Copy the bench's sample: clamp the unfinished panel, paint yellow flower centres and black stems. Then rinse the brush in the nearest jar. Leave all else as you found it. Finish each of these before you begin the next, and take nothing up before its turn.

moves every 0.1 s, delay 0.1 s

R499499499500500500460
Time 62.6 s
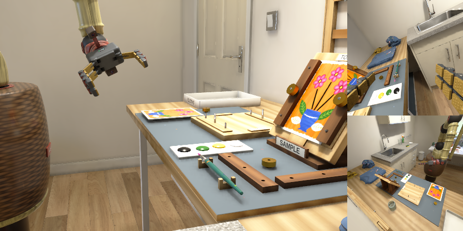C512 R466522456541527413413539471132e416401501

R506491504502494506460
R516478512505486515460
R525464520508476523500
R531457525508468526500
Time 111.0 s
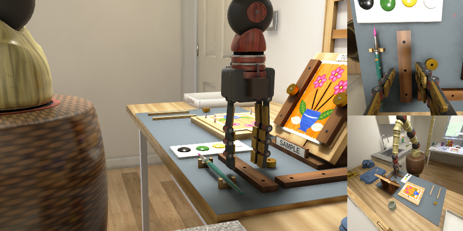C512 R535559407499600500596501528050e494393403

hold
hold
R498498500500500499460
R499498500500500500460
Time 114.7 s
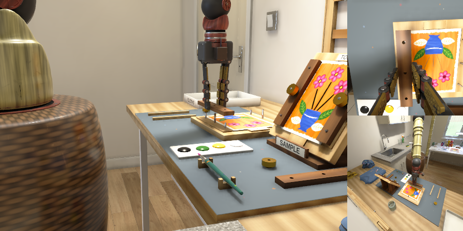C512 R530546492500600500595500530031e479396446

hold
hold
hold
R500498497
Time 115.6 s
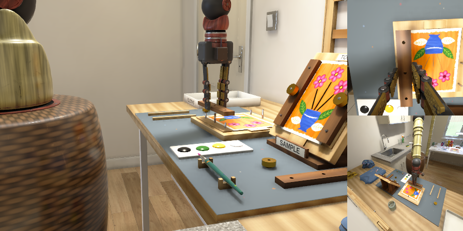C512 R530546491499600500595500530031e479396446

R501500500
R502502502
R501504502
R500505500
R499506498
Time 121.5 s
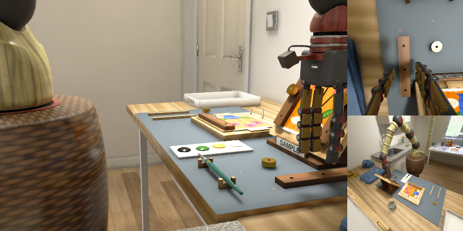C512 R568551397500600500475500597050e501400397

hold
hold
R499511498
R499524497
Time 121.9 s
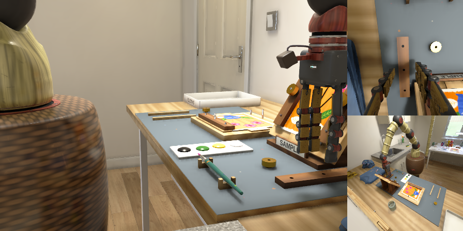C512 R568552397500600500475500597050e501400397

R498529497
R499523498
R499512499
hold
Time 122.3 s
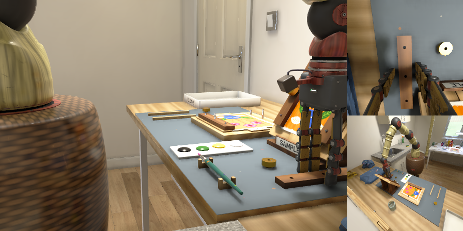C512 R568563396499600500475499597050e507406397

R498498501500500499500
R498498501500500499460
R499498500500500500460
R499498500500500500460
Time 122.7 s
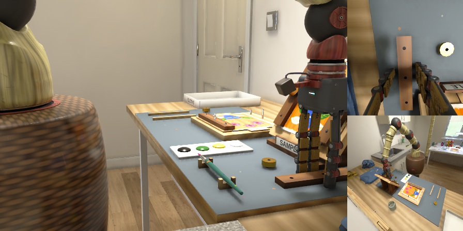C512 R568563396500600500475500597050e507407397

hold
R499499501500500500460
R499499500500500500462
hold
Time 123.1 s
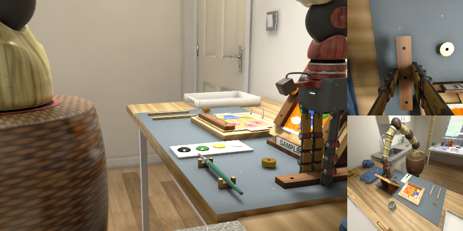C512 R568563396500600500475500597032e507407397

hold
hold
hold
R498483501500503497500
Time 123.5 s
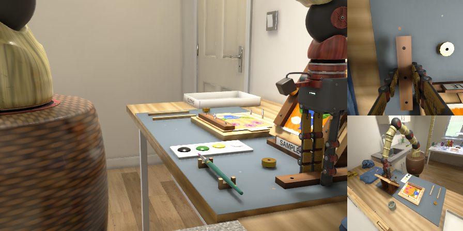C512 R568563396500600500475500597031e507407397

R497465503500508494500
R494447507502517489500
R489441511504525485500
R488437514506530484500
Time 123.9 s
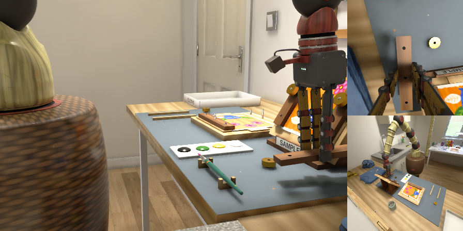C512 R567552397508600500486501599031e498397397

R487438516508530487500
R486441518510529491500
R482445522511529495500
R474456532511529499500
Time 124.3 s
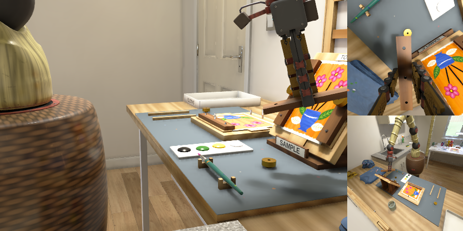C512 R561524405530595503532487594031e473381399

R466468541511529503500
R461483547511529508500
R459494549510529512500
R459506549507529516500
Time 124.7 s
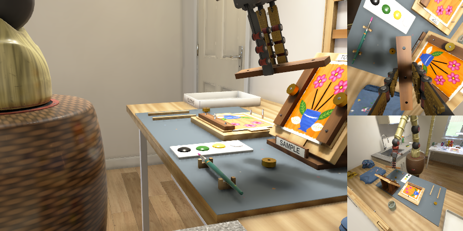C512 R548513421526596504568478570031e456374403

R460513547504529518500
R465518540501526518500
R474517533500521514500
R492505531503512502500
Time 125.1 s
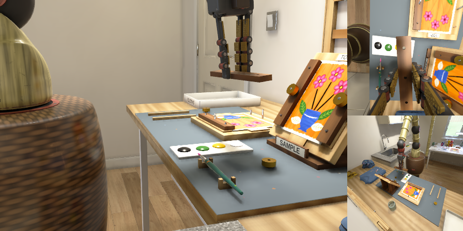C512 R533518439505600501593495537031e458375410

R511490535508504488500
R524481543512500479500
R531481551514500477500
R535487557514499480500
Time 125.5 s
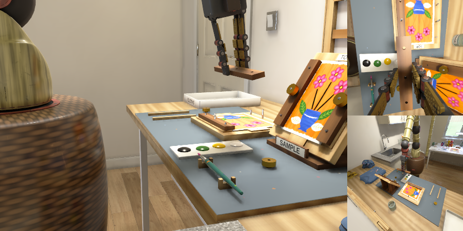C512 R537516452519598509593480529031e455375413

R537493559513499484500
R537498559510499489500
R535502558506499495500
R532512555502499502500
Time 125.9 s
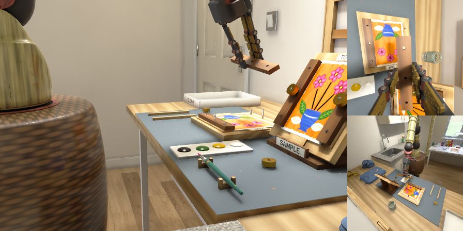C512 R553513479540588525586454524031e459378419

R529523552498499507500
R525538544493499513500
R521548537489499517500
R517552528487499520500
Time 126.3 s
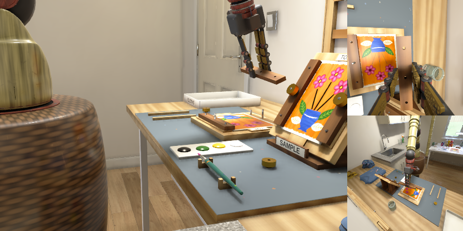C512 R563522497531593521590464526031e476390435

R514548523487499519500
R508538514490500515500
R503528507493500510500
R500514501497500505500
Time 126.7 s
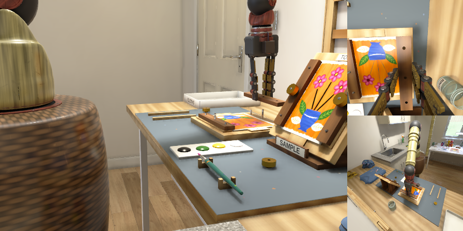C512 R569542508505600503595495530031e495414452

hold
R500498498
hold
hold
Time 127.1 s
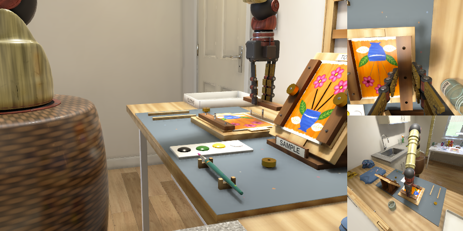C512 R569546508500600500595500530031e498419454

hold
hold
hold
hold
R500498497
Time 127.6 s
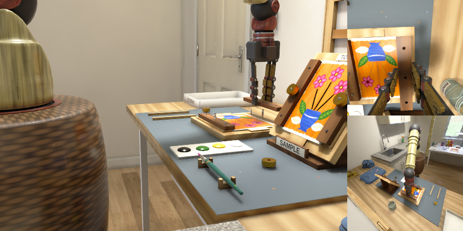C512 R570546508500600500595500530031e498419454

hold
R500498497
hold
hold
R500500499499500500500
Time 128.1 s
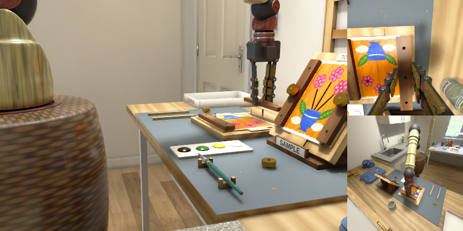C512 R570546508500600500595500530031e498419454

R500502500498500500500
R499505500
R499507499499500500500
R499507498
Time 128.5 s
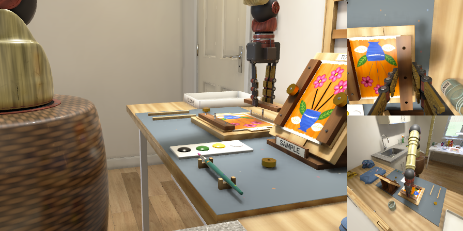C512 R570548508500600499595500530031e498421455

R499506499
R499503499
hold
hold
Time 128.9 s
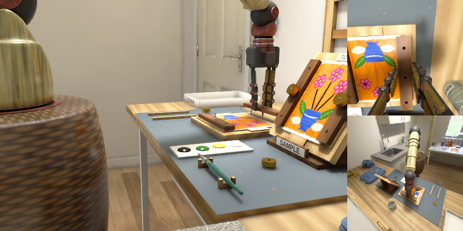C512 R570551508500600498595501530031e499422456

hold
R500502498
R500507499
R500510499
R500509499
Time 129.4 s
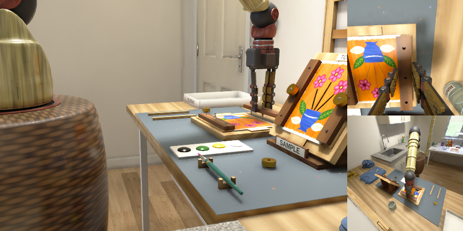C512 R570553508500600498595501530031e500423456

R499505498
hold
hold
R500497499
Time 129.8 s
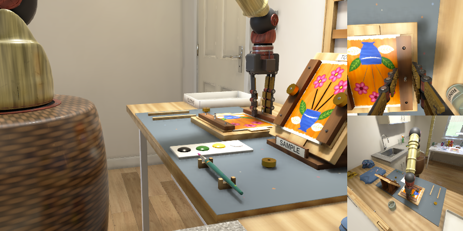C512 R569556508500600498595501530031e500425456

R500498499
R500500499
R500502499500500500515
R500502499
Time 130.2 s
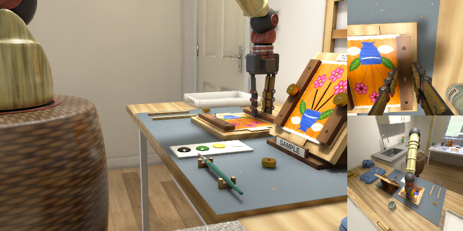C512 R570556508500600498595501530031e500425457

R499501498
R499500498
hold
hold
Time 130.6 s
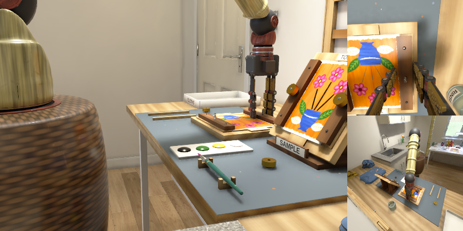C512 R570557508500600498595501530045e501426457

hold
R499483500501497499500
R496469504503491496500
R489467517507475489500
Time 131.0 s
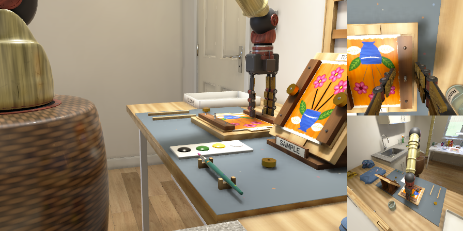C512 R570554508501600499594500533046e500425456

R479481527509458483503
R474493536508449479500
R474499540505447478500
R473503541500446479500
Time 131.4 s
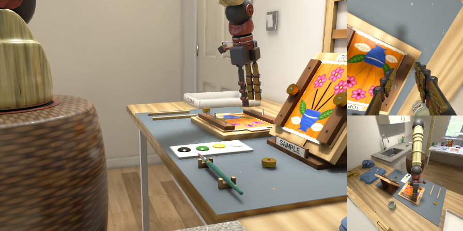C512 R563547518518597514565478572047e489411455

R472504541496446480500
R470504542491446483500
R469504541487446487500
R469503541483445492500
